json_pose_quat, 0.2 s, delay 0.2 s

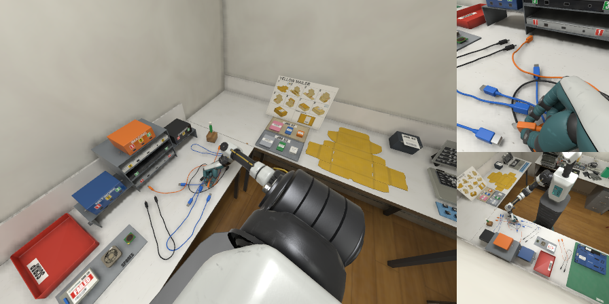R 392 -313 30, -26 58 -77, 91 41 0, 0, tips 15 34 124, 16 53 125, 6 44 64, -10 41 57, -21 40 52. Base. Head -50 48. Camera 42 -66 748, 43 -51 -75, -77 -64 0
{"arm": {"position": [0.392, -0.313, 0.030], "rotation": [0.281, -0.513, -0.790, -0.183], "gripper": 0.000, "thumb": [0.015, 0.034, 0.124], "index": [0.016, 0.053, 0.125], "middle": [0.006, 0.044, 0.064], "ring": [-0.010, 0.041, 0.057], "little": [-0.021, 0.040, 0.052]}, "base": [0.000, 0.000, 0.000], "head": [-0.871, 0.838]}

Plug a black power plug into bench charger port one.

{"arm": {"position": [0.390, -0.324, 0.084], "rotation": [0.306, -0.507, -0.786, -0.180], "thumb": [0.018, 0.061, 0.113], "index": [0.021, 0.027, 0.112], "middle": [0.006, 0.044, 0.063], "ring": [-0.011, 0.042, 0.057], "little": [-0.021, 0.041, 0.052]}, "head": [-0.868, 0.839]}
